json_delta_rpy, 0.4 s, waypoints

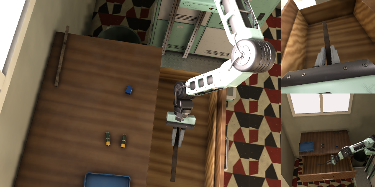R 771 -127 656, 82 0 -57, 0 -100 0, 17. Camera 1113 -328 1946, -38 2 -92, -13 99 8

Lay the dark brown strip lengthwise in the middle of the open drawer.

{"arm": {"position": {"x": -0.5, "y": 0.7, "z": -44.3}, "grip": 0.00}}
